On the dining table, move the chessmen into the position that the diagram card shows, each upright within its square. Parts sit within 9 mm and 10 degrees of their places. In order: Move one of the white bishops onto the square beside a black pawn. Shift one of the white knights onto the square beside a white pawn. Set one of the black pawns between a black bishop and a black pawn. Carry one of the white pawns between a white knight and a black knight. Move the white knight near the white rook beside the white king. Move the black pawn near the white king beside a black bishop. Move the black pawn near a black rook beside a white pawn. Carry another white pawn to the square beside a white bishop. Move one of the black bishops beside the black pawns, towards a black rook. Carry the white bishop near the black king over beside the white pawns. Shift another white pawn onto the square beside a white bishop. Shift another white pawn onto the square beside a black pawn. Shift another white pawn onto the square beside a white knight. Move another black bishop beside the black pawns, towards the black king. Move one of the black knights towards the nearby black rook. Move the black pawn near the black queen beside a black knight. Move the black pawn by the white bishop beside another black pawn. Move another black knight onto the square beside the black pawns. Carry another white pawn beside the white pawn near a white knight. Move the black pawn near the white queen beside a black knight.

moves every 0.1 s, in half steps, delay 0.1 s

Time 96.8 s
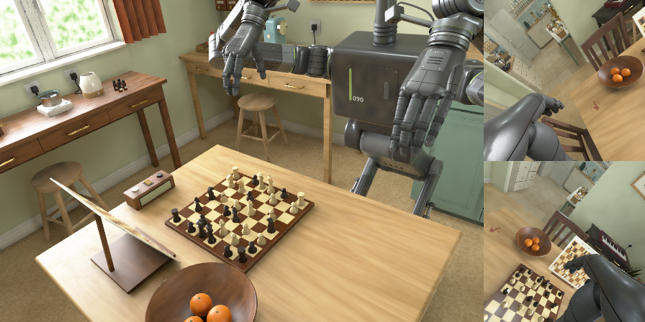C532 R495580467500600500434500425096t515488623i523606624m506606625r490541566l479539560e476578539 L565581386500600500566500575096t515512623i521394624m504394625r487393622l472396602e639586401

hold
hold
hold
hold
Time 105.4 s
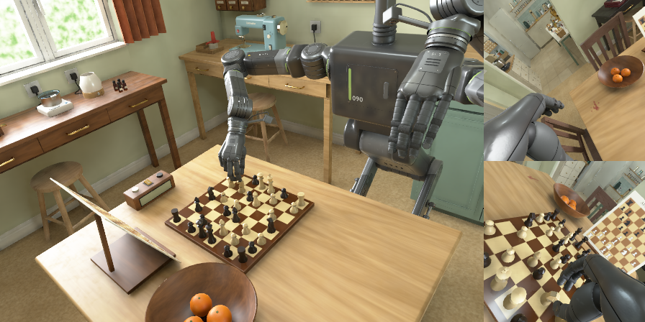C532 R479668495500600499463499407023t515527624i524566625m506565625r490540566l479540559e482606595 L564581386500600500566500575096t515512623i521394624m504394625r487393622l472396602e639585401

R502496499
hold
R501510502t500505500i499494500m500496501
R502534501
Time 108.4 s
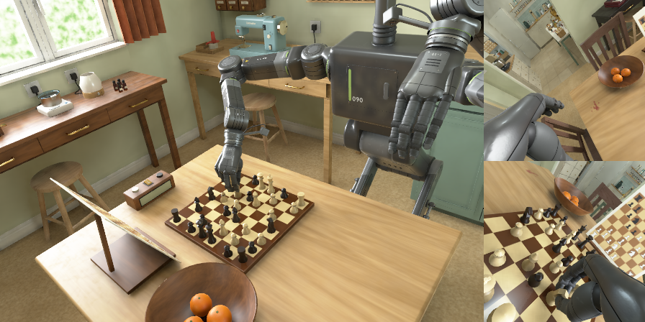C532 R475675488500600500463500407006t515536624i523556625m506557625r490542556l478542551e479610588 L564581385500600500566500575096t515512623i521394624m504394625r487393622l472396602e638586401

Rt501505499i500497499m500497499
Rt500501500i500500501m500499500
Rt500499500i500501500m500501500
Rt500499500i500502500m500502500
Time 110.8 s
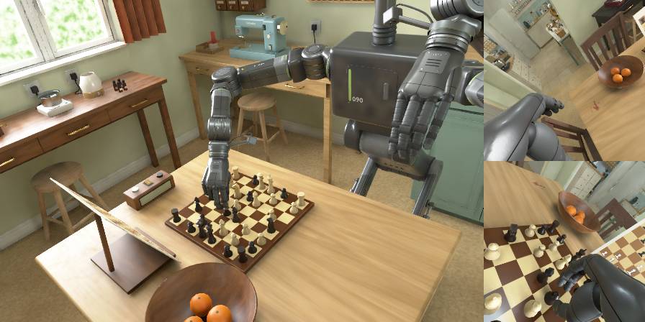C532 R467675467500600500480500402015t515532625i524562626m506562626r490540566l479540559e474615568 L564581385500600500566500575096t515512623i521394624m504394625r487393622l472396602e638586401

R502516501t500505500i500495500m500494500
Rt500502499i500498499m500498499
R502498501t501507498i499497499m500498499r500500498l500500499
R501490502t501512496i499496498m500497498r500500497l500500497
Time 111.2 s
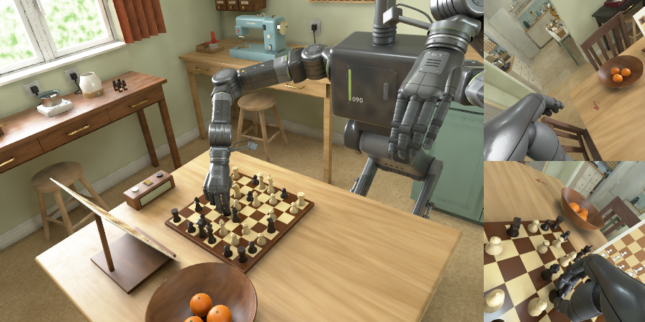C532 R468677467500600500480500402011t515534624i524559625m507560625r490540566l479540559e474615568 L564581385500600500566500575096t515512623i521394624m504394625r487393622l472396602e638586401

R500482500
R500470500i499494498m499495498r500500497l501500498
R502464501r500500497l501501498
R501472502l500501498
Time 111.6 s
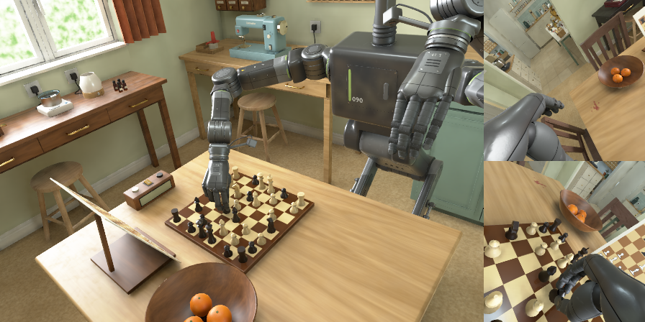C532 R467673467500600500480500402009t515535624i524559625m506559625r490540562l479540556e474614568 L564581385500600500566500575096t515512623i521394624m504394625r487393622l472396602e638586401

Rm500495498r500500497l500500498
Rl500500498
R502498501r500501497l500500498
hold
R499500496500504500500
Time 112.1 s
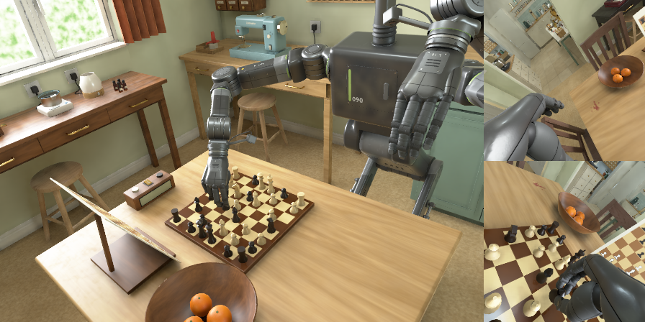C532 R467671467500600500480500402009t515535624i524559625m506559625r490541558l479540552e474613568 L564581385500600500566500575096t515512623i521394624m504394625r487393622l472396602e638586401

R494502486500510500500i499494498r499501498l500501499
R487506475500518500500
R482508470500522500500
R483514472500522500500
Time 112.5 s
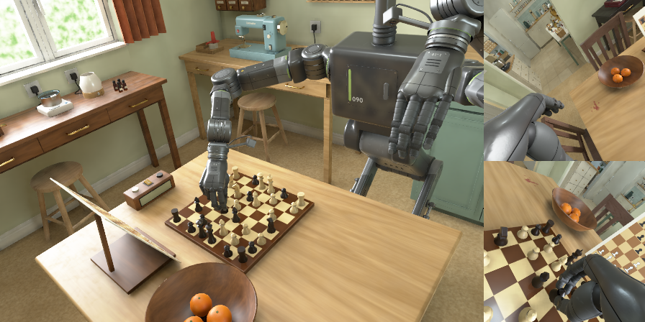C532 R465673462500600500470500405009t515535624i524559625m506559625r490542556l478541551e473615563 L564581385500600500566500575096t515512623i521394624m504394625r487393622l472396602e638586401

R491520483500514500500
R498522493499508502500
R501516498
R502508501
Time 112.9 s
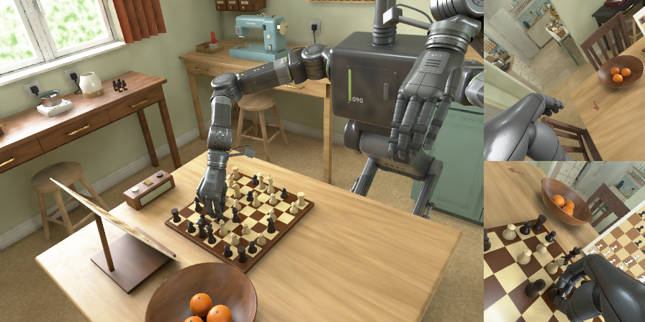C532 R463677460500600500463500407009t515535624i524559625m506559625r490542556l478541551e474617560 L564581385500600500566500575096t515512623i521394624m504394625r487393622l472396602e638586401

hold
hold
hold
Rt500505499i499497499m500498499r500501500
R499496502t500501500i500500501m500500501r500500499
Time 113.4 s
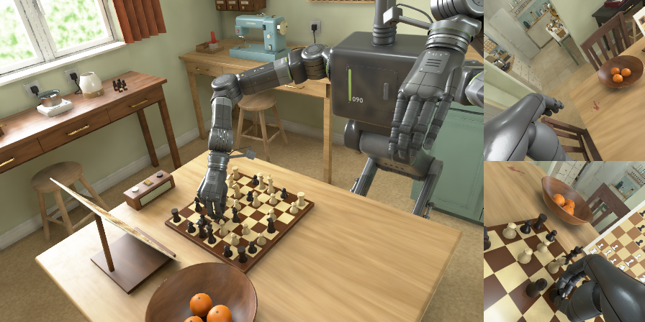C532 R463678460500600500463500407009t515535624i524559625m506559625r490542556l478541551e474618560 L564581385500600500566500575096t515512623i521394624m504394625r487393622l472396602e638586401

Rt500499500i500501500m500501500r500499500
Rt500499500i500502500m500502500r500499500
Rt500498499i500502499m500502499
R502494501t500497500i500503500m500503500r500501500
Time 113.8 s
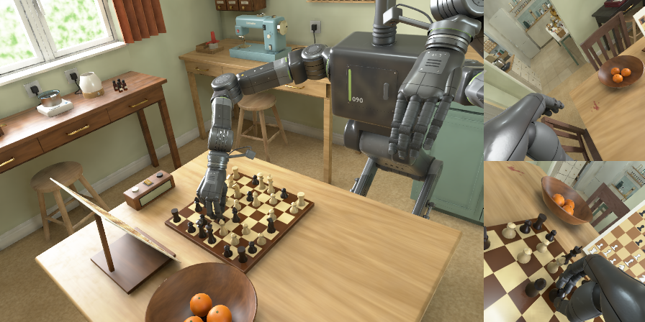C532 R463677460500600500463500407013t515533624i524561625m506561625r490541556l478541551e474618560 L564581385500600500566500575096t515512623i521394624m504394625r487393622l472396602e638586401

R502486501t500495500i500504500m500505500r500499502l500499501
R504476499r500499506l501498505
R510458495500496500500r500499505e497478497
R519444487501490498500l500499503
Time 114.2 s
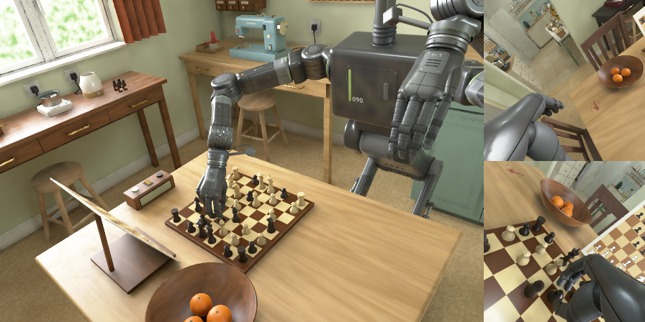C532 R464673459500600500464500407022t515528624i524565625m506566625r490540561l479539555e473616560 L564581385500600500566500575096t515512623i521394624m504394625r487393622l472396602e639586401

R538448472500480500500i499501500r500500502l500500502
R559466455500470500500r500500502
R571486444500464500500r500500502l501500502
R569502443500462500500r500500502
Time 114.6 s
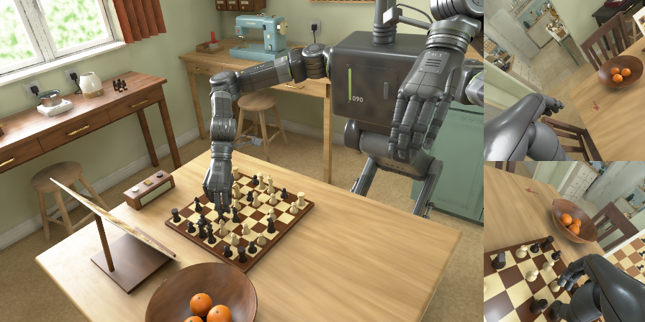C532 R474666451500600500482500402023t515528624i523566625m506566625r490540564l479539557e473614553 L564581385500600500566500575096t515512623i521394624m504394625r487393622l472396602e639585401

R554524458500470500500r500500502l500500502
R537534473498480499500r500500502
R518526489l500500501
R507510498
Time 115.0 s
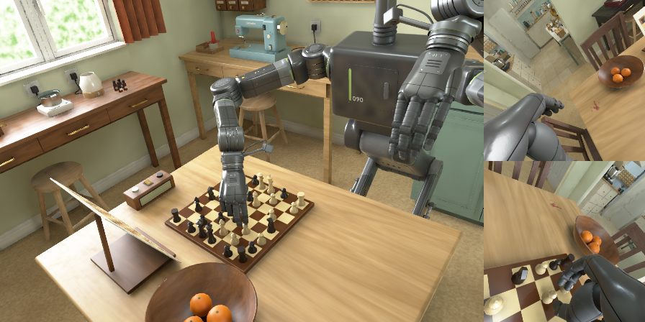C532 R482671444500600500498500400023t515528624i523566625m506566625r490540566l478539559e474616547 L564581385500600500566500575096t515512623i521394624m504394625r487393622l472396602e639585401

R499498502500500500500
R501498502
hold
R502508501t500504500i500495500m500495500
R499526502e501506498
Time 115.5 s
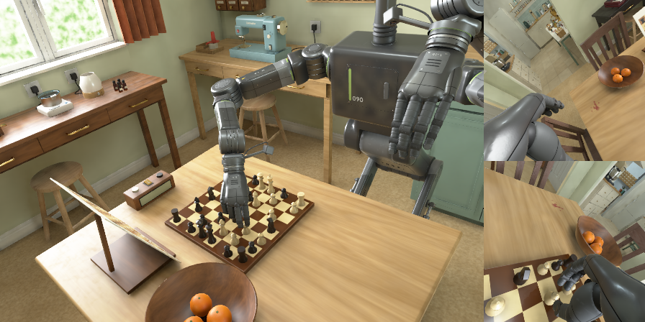C532 R482672444500600500498500400023t515528624i523566625m506566625r490540566l479539559e474617546 L564581385500600500566500575096t515512623i521394624m504394625r487393622l472396602e639585401

R499532502t500504500i500495500m500495500
R499522502t500503500i500495500m500495500
R502508501t500503500i500495500m500495500
Rt500499500i500499500m500499500
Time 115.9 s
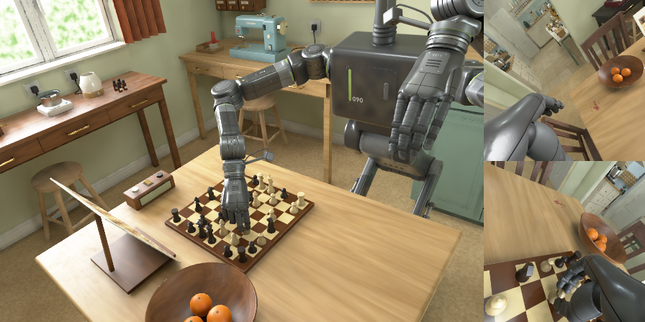C532 R482677444500600500498500400012t515532624i524560626m506559626r490540566l479539559e474619546 L564581385500600500566500575096t515512623i521394624m504394625r487393622l472396602e639586401

R501496502t501504499i500499499m500499499r500500499
R501486502t501509497i499497498m500498498r500500497l501500497
R498462508t501512497i499495498m500496498
R495432515t501510497r500500497
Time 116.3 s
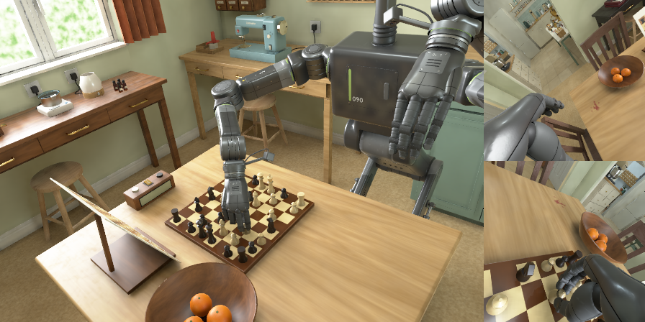C532 R482676444500600500498500400010t515534624i524559625m506559625r490540564l479539558e474618546 L564581385500600500566500575096t515512623i521394624m504394625r487393622l472396602e639586401

R494432519m500495498r500500497l501500498
R497460512500498500500t500509497i499494498l501500498
R499488504r500500497l500500498
R500498500l500500498
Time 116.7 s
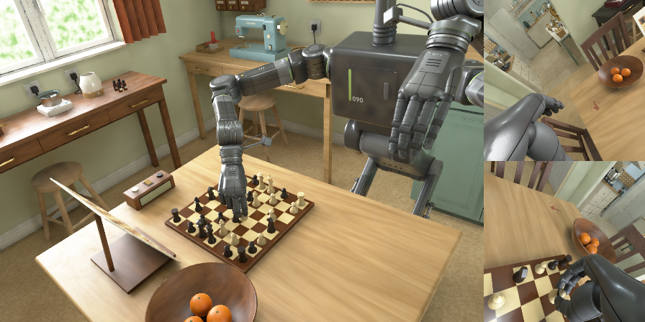C532 R481666447500600500498500400009t515534624i524559625m506558625r490540561l479539555e473614549 L564581385500600500566500575096t515512623i521394624m504394625r487393622l472396602e639586401

Rr500501497l500500498
hold
Rr500501498l500501498
R497490512
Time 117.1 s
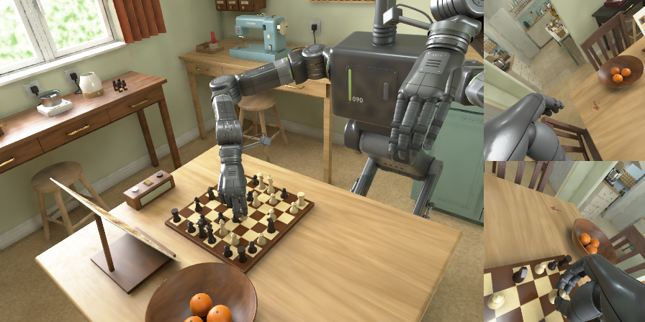C532 R481666447500600500499500400009t515534624i524559625m506558625r490541558l479540553e473614549 L564581385500600500566500575096t515512623i521394624m504394625r487393622l472396602e639586401

R491474529500498500500
R482472555500496500500r499501499l500501499
R472486579500494500500e498484577
R465502598500492500500e504486593
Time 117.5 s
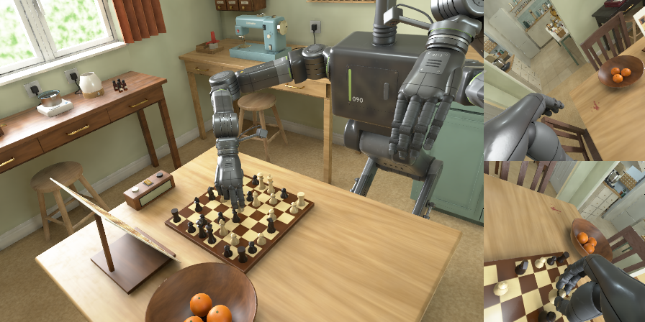C532 R479662454500600500500500400009t515534624i524559625m506558625r490541557l478541551e473613554 L564581385500600500566500575096t515512623i521394624m504394625r487393622l472396602e639586401

R463506604500490500500r500502499l500501500
R464508602500490500500
R464508602500492500500
R464508600500492500500
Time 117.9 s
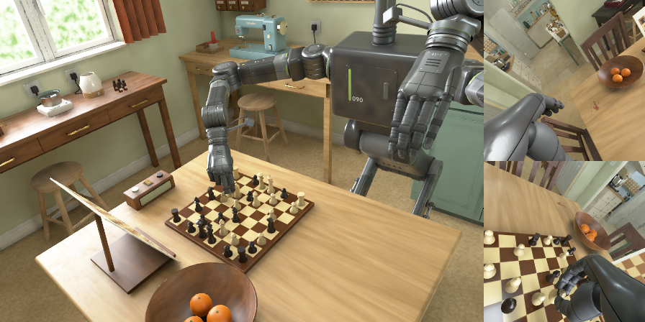C532 R470664477500600500507500400009t515534624i524559625m506558625r490543556l478542551e475610578 L564581385500600500566500575096t515512623i521394624m504394625r487393622l472396602e639586401

R465508602500490500500
R467516597501490498500
R467534590501492498500
R476548568502494501500
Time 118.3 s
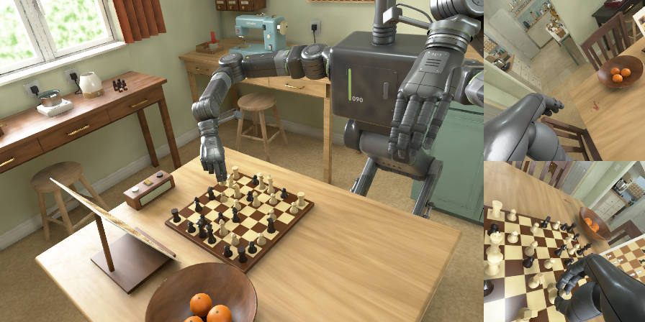C532 R463668497501600499513499401009t515534624i524558625m506558625r490543556l478542551e481607593 L564581386500600500566500575096t515512623i521394624m504394625r487393622l472396602e639586401

R486552540
R498540514
R501526504
R502512501
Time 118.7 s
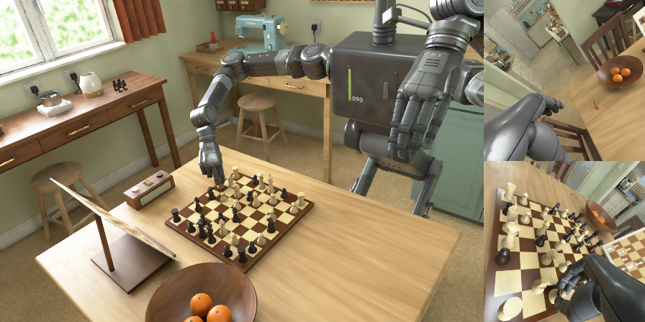C532 R460677502500600500515500401009t515534624i524558625m506558625r490543556l478542551e482608595 L564581385500600500566500575096t515512623i521394624m504394625r487393622l472396602e638586401

hold
hold
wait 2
Rt500505498i500498499m500498499
R502498501t499500500i500499500m500499500
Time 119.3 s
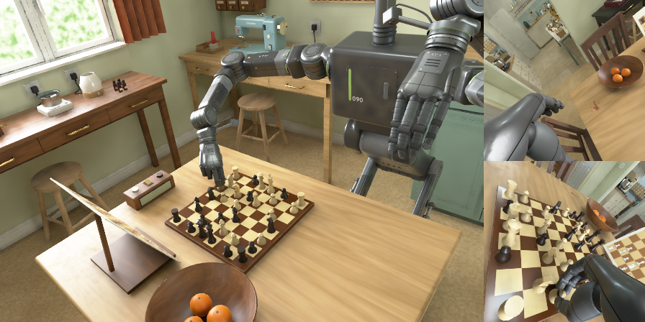C532 R460677502500600500515500401009t515534624i524558625m506558625r490543556l478542551e482608594 L564581385500600500566500575096t515512623i521394624m504394625r487393622l472396602e638586401

Rt500499500i500501500m500501500
R502496501t500499500i500502500m500502500
Rt500498500i500503500m500503500
R502494501t500497500i500503500m500503500
R502488501t500497500i500503500m500503500
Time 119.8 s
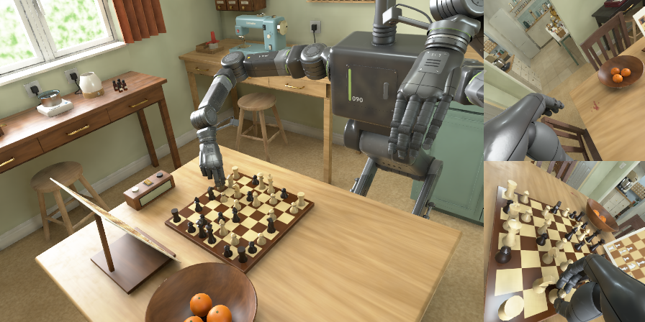C532 R460677502500600500515500401015t515531624i524561625m506561625r490543556l478542551e482608594 L564581385500600500566500575096t515512623i521394624m504394625r487393622l472396602e638586401

R502478501i500504500m500504500r500498503l501498502
R506464500500496500500r500499503l500499503
R510454501498490499500r500498506l501498505
R520458504500480500500r500499503
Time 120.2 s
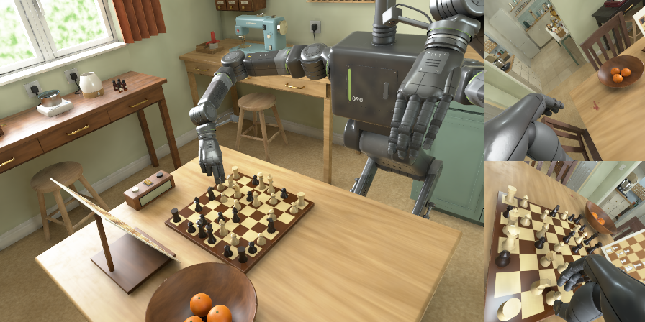C532 R461671502500600500518500402021t515529624i524565625m506565625r490542560l478540554e482607595 L564581385500600500566500575096t515512623i521394624m504394625r487393622l472396602e638586401

R528472504500472500500l500500502
R532488503500468500500t500499500m500501500r500500502l500500502
R532496503500468500500
R528498504500470500500r500500502
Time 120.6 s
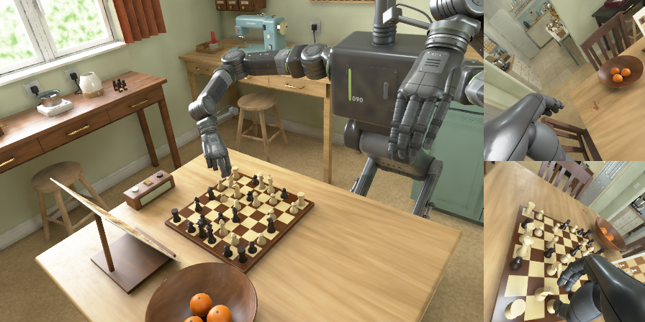C532 R467668503500600500538500407022t515528624i524565625m506566625r490541563l478540557e482607595 L564581385500600500566500575096t515512623i521394624m504394625r487393622l472396602e638586401

R522498502500476500500r500500502l500500502
R512498501r500500502
R506498502500496500500l501500501
Rr500499501
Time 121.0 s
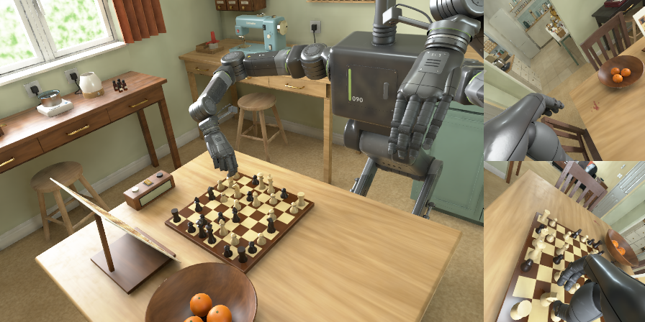C532 R469668503500600500548500412023t515528624i524565625m506566625r490541565l478539559e482607594 L564581385500600500566500575096t515512623i521394624m504394625r487393622l472396602e638586401

Rr500499501
hold
R502508501t500503500i500496500m500496500e499496498
R502528501e497500495
R502534501i500496500m500496500
R501524502t500503500i500496500m500496500
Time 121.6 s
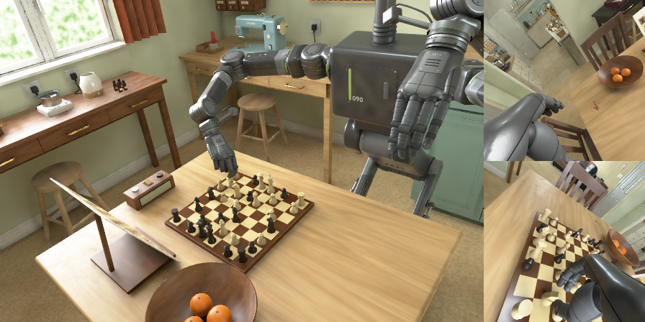C532 R470672503500600500548500412017t515530624i524562625m506563625r490540566l479539559e481608593 L564581385500600500566500575096t515512623i521394624m504394625r487393622l472396602e639586401

R501508502500500500500i500496500m500496500
Ri500496500m500496500
Rt500503500i500496500m500496500
Ri500496500m500496500
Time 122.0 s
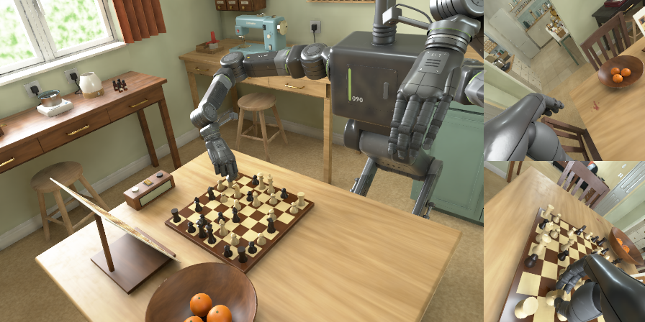C532 R469674503500600500548500412011t515533624i524558625m506559625r490540566l479539559e481608593 L564581385500600500566500575096t515512623i521394624m504394625r487393622l472396602e639586401

R502494501t500503500i500495500m500495500
R502486499t500501500i499499500m500499500
R515478490500504500500t501506499i499498499m500499499r500500499l500500499
R540472472500514500500t501511497i498497498m500497498r500500497l500500497
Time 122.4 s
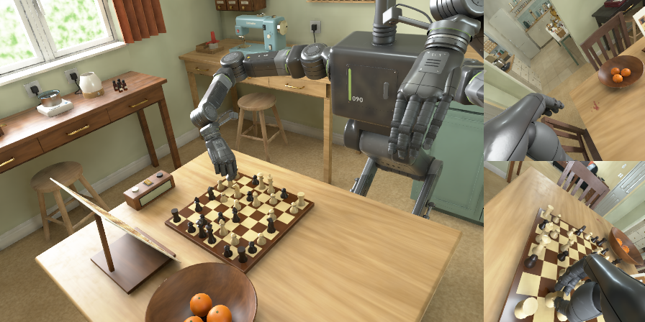C532 R470673503500600500548500412008t515533624i524555626m506556626r490540566l479539559e481608593 L564581385500600500566500575096t515512623i521394624m504394625r487393622l472396602e639586401

R547476468500516500500t501511496i499496498m500496497
R531486480t501512496i499493498m499494497r500500497
Rt501510497r500500497l501501498
Rl501501498
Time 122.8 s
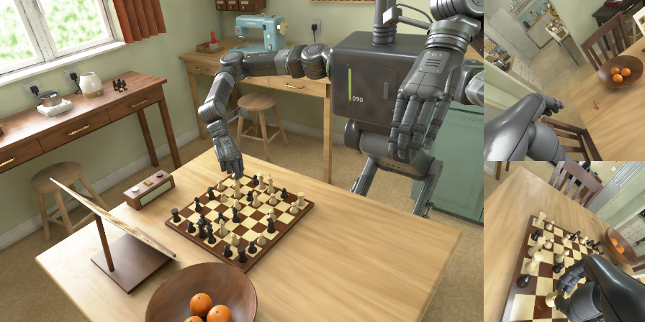C532 R476669498500600500541500409006t515535624i524555626m506556625r490540562l479540556e481607593 L564581385500600500566500575096t515512623i521394624m504394625r487393622l472396602e638586401

Rt501511497m500494498r500500497l501501498
Rl500500498
Rr500501497l500500498
R511488493500504500500
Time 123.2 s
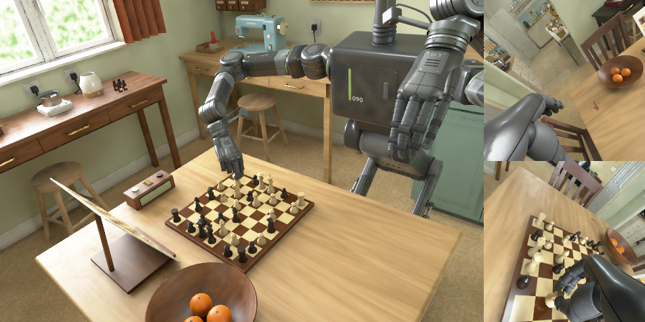C532 R476669498500600500541500409006t515534624i524555626m506555625r490540559l479541553e481607593 L564581385500600500566500575096t515512623i521394624m504394625r487393622l472396602e638586401

R529474479500512500500l500501498
R553462462500518500500
R574458449500524500500r499501499
R582474441499528502500
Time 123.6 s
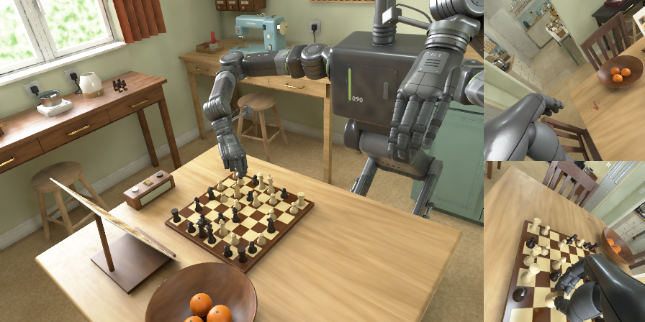C532 R481666495500600500534500406006t515534624i524555626m506555625r490541557l478541552e480607592 L564581385500600500566500575096t515512623i521394624m504394625r487393622l472396602e638586401

R580506442500528500500e479514450
R561536456500522500500r500501499
R535550475
R512546493498506499500
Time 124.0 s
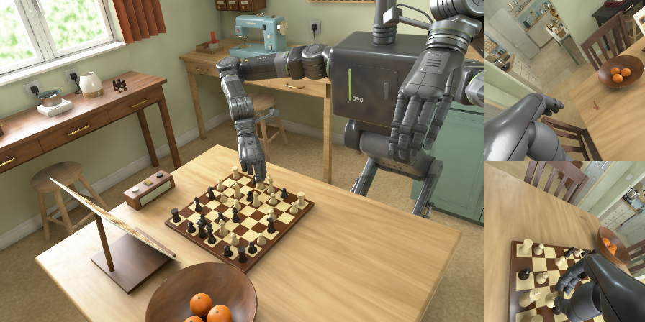C532 R497667483500600500516500401006t515534624i524555626m506555625r490542556l478542551e477611582 L564581385500600500566500575096t515512623i521394624m504394625r487393622l472396602e638586401

R504530501
R501512502
hold
hold
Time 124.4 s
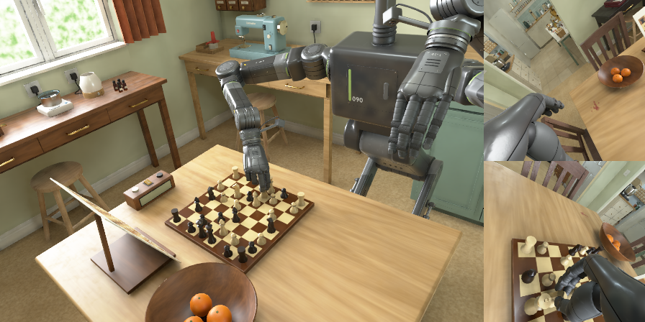C532 R498673482500600500515500401006t515534624i524555626m506555625r490542556l478541551e477613582 L564581386500600500566500575096t515512623i521394624m504394625r487393622l472396602e638586401

hold
Rt501506499i499497499m500497499
Rt500499500i500499500m500499500
Ri500501500m500501500
